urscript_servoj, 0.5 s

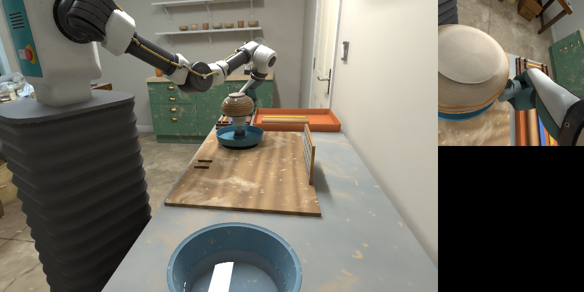R joints 50 14 58 35 -105 -88, 577 -300 125, 5 -21 -98, 7 98 -21, 0, tips 16 46 121, 22 58 125, 4 56 125, -13 51 122, -28 54 109. Torso joints 449. Base. Camera -406 -890 412, 73 58 -36, 60 -80 -5
servoj([0.8768, 0.2388, 1.0062, 0.6147, -1.8329, -1.5310])
rq_move(255)
set_thumb([0.016, 0.046, 0.121])
set_index([0.022, 0.058, 0.125])
set_middle([0.004, 0.056, 0.125])
set_ring([-0.013, 0.051, 0.122])
set_little([-0.028, 0.054, 0.109])
set_torso([0.449])
set_base([0.000, 0.000, 0.0000])

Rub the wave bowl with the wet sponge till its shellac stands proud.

servoj([0.7757, 0.3480, 1.2436, 0.6922, -1.7737, -1.3649])
set_thumb([0.018, 0.067, 0.111])
set_index([0.020, 0.041, 0.118])
set_middle([0.004, 0.048, 0.121])
set_base([0.000, 0.000, 0.0001])
